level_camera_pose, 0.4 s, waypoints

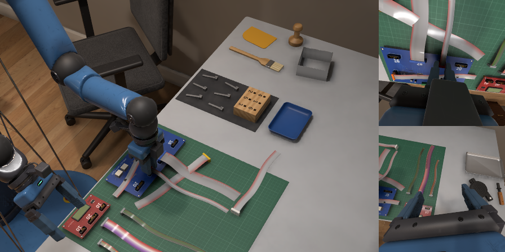R -310 980 613, 63 71 -33, -26 -20 -94, 94. L -151 1103 854, -2 100 1, -57 0 -82, 17. Camera 1946, -3 74 67, 100 4 0
R422745403563571467474480406094 L462776464498600501443500418017

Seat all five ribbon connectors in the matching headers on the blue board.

L462779464498600501443500418000
